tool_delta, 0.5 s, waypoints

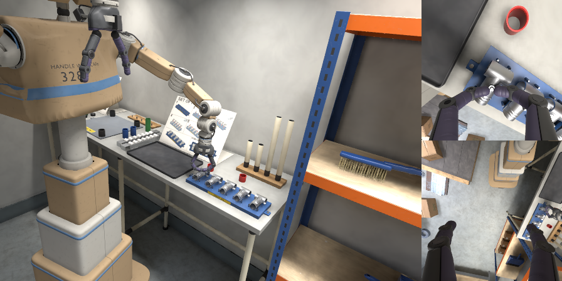R -243 130 673, 0 100 0, 38 0 92, 126, tips 0 -74 146, 0 74 147. L 22 622 1087, -1 100 0, 100 1 -2, 5, tips 0 11 130, 0 -11 131. Base. Camera 670, 4 39 92, 99 -10 0

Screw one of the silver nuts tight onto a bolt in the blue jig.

R500499500500500500500 L501499502500500528495t500493496i500512493 B500500500
